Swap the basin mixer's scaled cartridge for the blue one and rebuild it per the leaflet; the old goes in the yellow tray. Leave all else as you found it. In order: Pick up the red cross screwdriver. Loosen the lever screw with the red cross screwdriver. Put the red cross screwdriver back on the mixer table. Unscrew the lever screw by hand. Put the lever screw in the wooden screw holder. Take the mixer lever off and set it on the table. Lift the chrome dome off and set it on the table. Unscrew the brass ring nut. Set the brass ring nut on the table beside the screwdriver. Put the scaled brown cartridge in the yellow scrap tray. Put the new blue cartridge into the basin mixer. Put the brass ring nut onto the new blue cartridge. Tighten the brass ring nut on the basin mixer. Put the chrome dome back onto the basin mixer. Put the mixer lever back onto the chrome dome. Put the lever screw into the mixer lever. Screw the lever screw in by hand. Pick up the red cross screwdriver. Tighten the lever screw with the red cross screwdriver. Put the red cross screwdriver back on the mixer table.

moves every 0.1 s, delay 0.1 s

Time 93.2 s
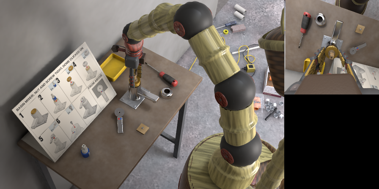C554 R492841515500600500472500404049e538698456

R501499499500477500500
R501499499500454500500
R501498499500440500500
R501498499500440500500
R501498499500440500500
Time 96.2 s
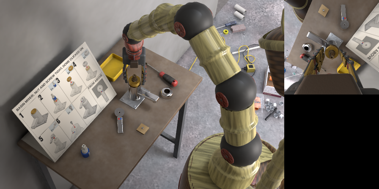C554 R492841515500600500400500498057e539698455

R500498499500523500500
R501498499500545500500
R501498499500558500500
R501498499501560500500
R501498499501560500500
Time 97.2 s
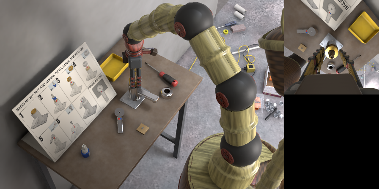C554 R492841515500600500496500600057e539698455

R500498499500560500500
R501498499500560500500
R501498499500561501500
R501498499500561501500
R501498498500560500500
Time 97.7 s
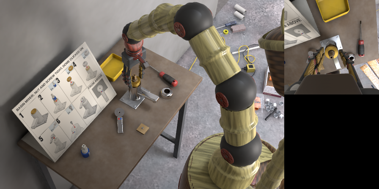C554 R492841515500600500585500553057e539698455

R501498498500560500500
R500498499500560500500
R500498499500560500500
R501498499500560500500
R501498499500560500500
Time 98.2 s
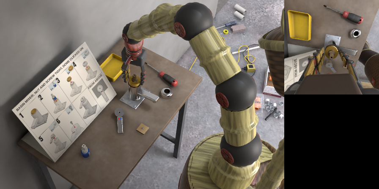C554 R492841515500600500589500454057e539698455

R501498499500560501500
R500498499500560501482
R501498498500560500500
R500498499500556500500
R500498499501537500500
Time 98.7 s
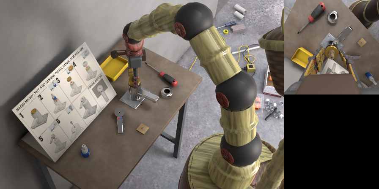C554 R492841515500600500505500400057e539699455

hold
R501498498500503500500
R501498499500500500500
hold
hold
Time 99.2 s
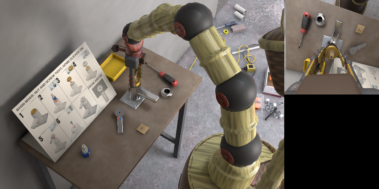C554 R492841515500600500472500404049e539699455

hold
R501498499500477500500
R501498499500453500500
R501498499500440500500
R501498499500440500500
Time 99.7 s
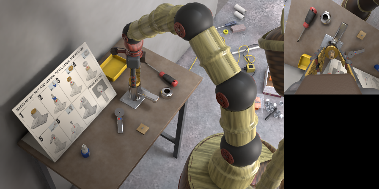C554 R492841515500600500502500400049e539699455

R501498499500440500500
R501498499500440500500
R501498499500440500500
R501498499500440500500
R501498499500440500500
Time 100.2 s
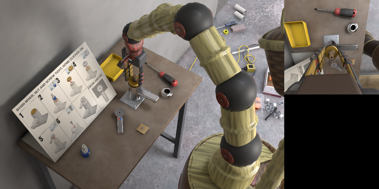C554 R492841515500600500587500451049e539699455

R501498498500440500500
R501498498500439500500
R501498498500439500500
R501498498500440500500
R501498498500440500500
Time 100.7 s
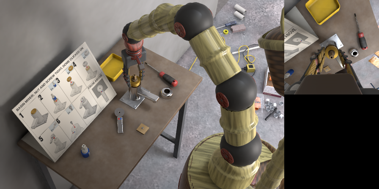C554 R492841515500600500586500551049e539699455

R501498498500440500500
R502498498500440500500
R502498498500440500500
R502498499501439500500
R502498499501439500500
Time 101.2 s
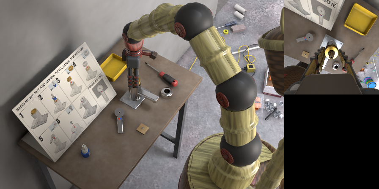C554 R492841515500600500500500600049e539698455

R502498499501440500500
R502498499501440499500
R502498499501440500500
R502498499501440500500
R502498499501443500510
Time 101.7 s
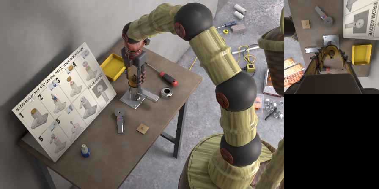C554 R492841515500600500414500550049e539699455

R502498499501462500508
hold
hold
hold
hold
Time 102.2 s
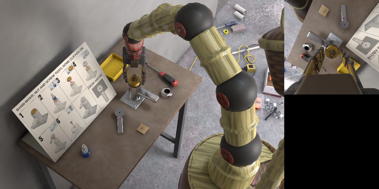C554 R492841515500600500400500498059e539698455

R500499499500504500500
R500498499500523500500
R500498499500544500500
R501498499500557500500
R501498498500560500500
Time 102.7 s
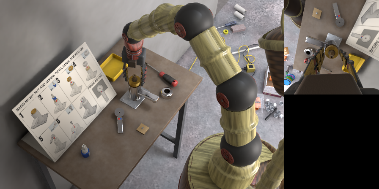C554 R492841515500600500404500528057e539699455

R501498498500561500500
R500498499500560500500
R501499499500560500500
R501498499500560500500
R501498498500560500500
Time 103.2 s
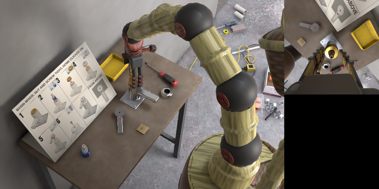C554 R492841515500600500475500597057e539699455

R501498499500560500500
R501499499500560500500
R501498499500560500500
R501498498500560500500
R501498498500560500500
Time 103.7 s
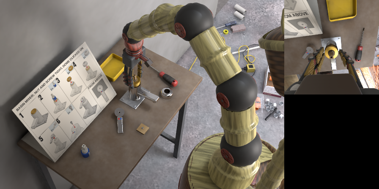C554 R492841515500600500571500570057e539699455

R501498499500561500500
R500498499500561500500
R501498499500560500500
R501499498500560500500
R501498499501560500500
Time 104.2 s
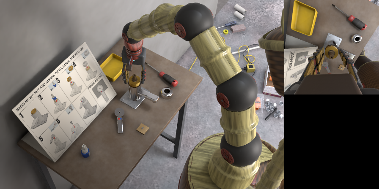C554 R492841515500600500596500473057e539699455

R501498498501560500500
R500498498500560501500
R501498499500560501482
R501498500500560500500
R501498499500556500500
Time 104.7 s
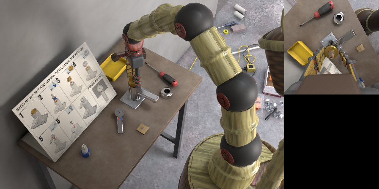C554 R492841515500600500525500403057e539699455

R500499498500537500500
hold
hold
hold
hold
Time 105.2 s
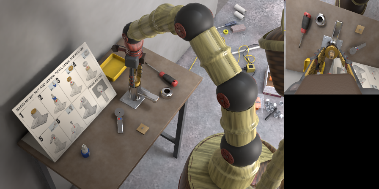C554 R492841515500600500472500404049e539699455

hold
R501498499500477500500
R501498499501454500500
R501498499501441500500
R500498499500440500500
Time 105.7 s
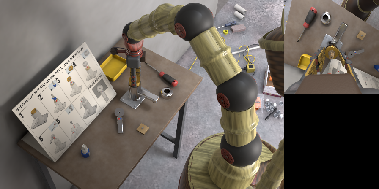C554 R492841515500600500502500400049e539699455

R500498499500440500500
R500497499500440500500
R501497499500440500500
R501497498500439500500
R501497498500440500500
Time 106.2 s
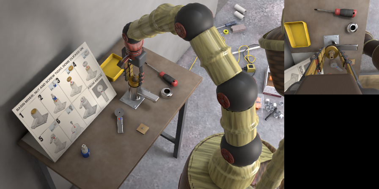C554 R492841516500600500587500451049e539699455

R501497498500440500500
R501497498500440500500
R501497498500439500500
R501497498500440500500
R501497498500440500500
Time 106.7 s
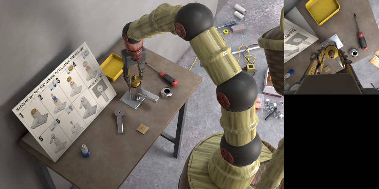C554 R492840516500600500586500551049e539699454

R502497498500440500500
R502497498500439500500
R502497498500440500500
R502496498500440499500
R502496498501440499500
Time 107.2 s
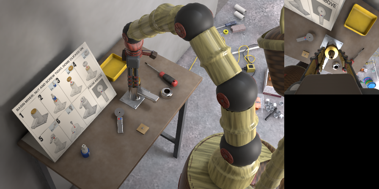C554 R492840515499600500500500600049e539699454

R502496499501439500500
R502496499500440500500
R502497499500440500500
R501498499501440499500
R501499499501443500500
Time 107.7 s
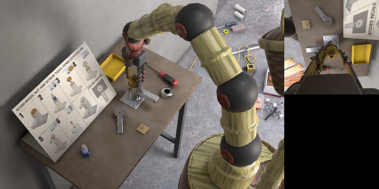C554 R492840515499600500414500550049e539698454

R501498499500463500500
R501498499500485500500
hold
hold
R501492499500500500500
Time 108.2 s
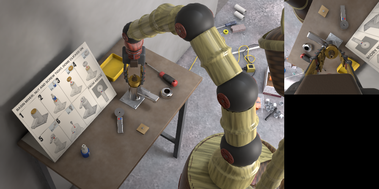C554 R492840515500600500400500498049e539698454

R501485499
R501474499
R501466499
R502464503500501500500
R503470510500503500500
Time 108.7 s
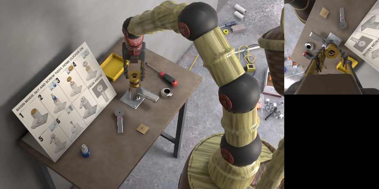C554 R492832515500600500400500498049e542695451

R506482526500512500500
R509493542500522500500
R512506552500532500500
R512518552500538500500
R511531544501542500500
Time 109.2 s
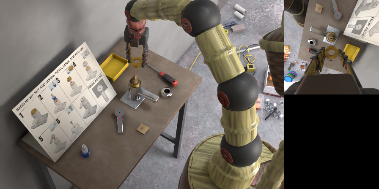C554 R495825531500600500403500526049e543697458

R508540535502543500500
R507549525502543500500
R505553517501541500500
R503555510501537500500
R502551506501530500500
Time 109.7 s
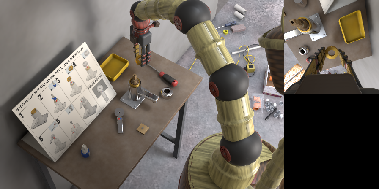C554 R499846548500600499445501583049e540714475

R501542502502519500500
R501531499501509501500
R500519498
R500511498
R500504499501500500500
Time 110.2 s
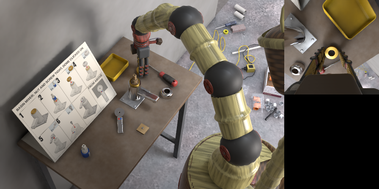C554 R499867550500600499472501596049e537726482

hold
hold
R501500499500500500513
hold
hold
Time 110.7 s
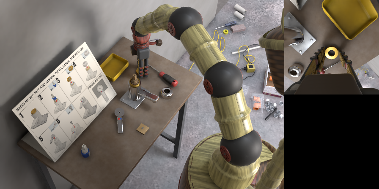C554 R499868550500600500472500596049e537727482

hold
hold
hold
hold
hold
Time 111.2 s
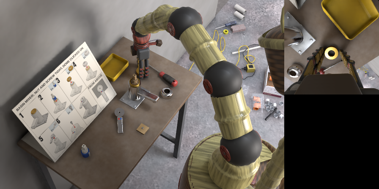C554 R499868550500600500472500596062e537727482

hold
hold
R500491498
R500482498500500500470
R500467498500503500500
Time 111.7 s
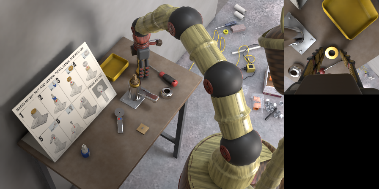C554 R499867550500600500472500596062e537726482

R501455497500508500500
R500444494500516500500
R499441488500523500500
R497442481500528500500
R495446474499529500500
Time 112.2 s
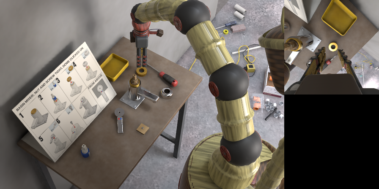C554 R499843547500600501496499600042e540713474

R493453464499530500500
R491462455499530500500
R490475448499528500500
R490487447499525500500
R492501454499518500500
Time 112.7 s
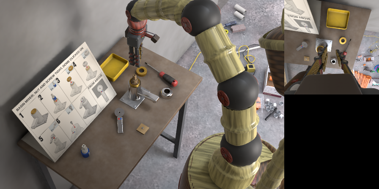C554 R495825527499600501545499590032e544696456

R494511465499511500500
R497520480
R499524492499502500468
R501521498
R500513499499500500500
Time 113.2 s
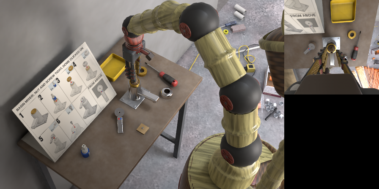C554 R492833515500600501557499582032e542695451

R501505498
hold
R501498498
hold
hold
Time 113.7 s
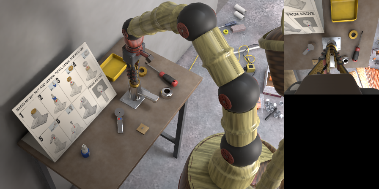C554 R492836515500600500557500582012e541697453

hold
hold
R501493499
R501486499
R501477499
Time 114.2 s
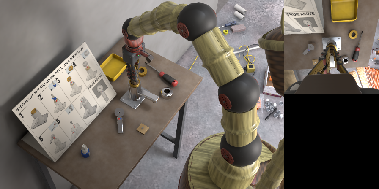C554 R492835515500600500557500582011e541696452

R500472500
R495472507
R489478517
R481488530500499500500
R474494542500498500500
